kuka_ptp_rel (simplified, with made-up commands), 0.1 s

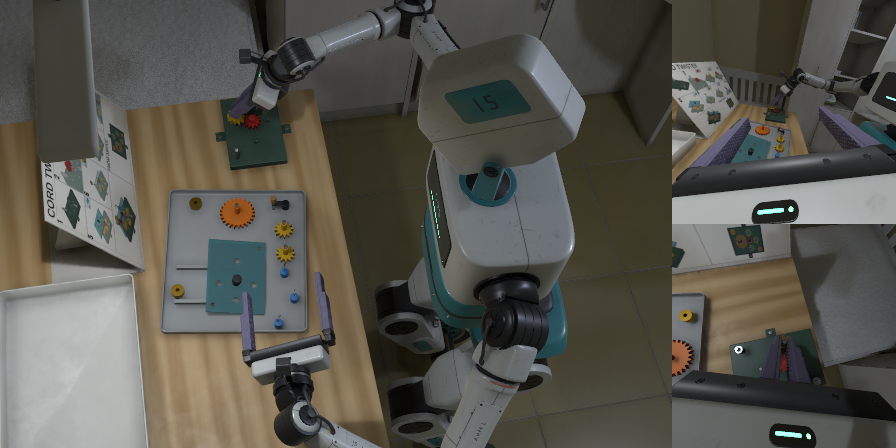R joints 26 73 -23 114 -125 78 47, 503 -436 74, 49 -14 -86, -27 -96 0, 10. L joints 30 45 -14 105 -53 72 -37, 438 108 259, 2 -99 -10, -94 -6 33, 128. Torso joints 309. Base. Camera 491 847 1814, -9 -49 -87, -99 10 5

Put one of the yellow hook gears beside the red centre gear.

R: PTP_REL {A1 -0.33, A2 -0.02, A3 -0.09, A4 -0.05, A5 -0.24, A6 -0.37, A7 0.09}
R: GRIP(0.2)
